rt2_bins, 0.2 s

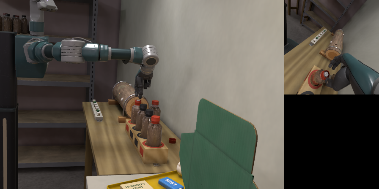R 546 -383 194, 0 0 -100, 6 100 0, 34, tips 15 22 124, 24 71 125, 6 72 125, -10 40 66, -21 39 59. Base. Camera 201 -1799 489, 24 95 -20, 97 -23 7

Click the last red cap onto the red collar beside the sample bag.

0 128 128 127 128 128 128 218 128 133 128 128 122 128 128 122 128 128 128 128 128 128 128 128 128 128
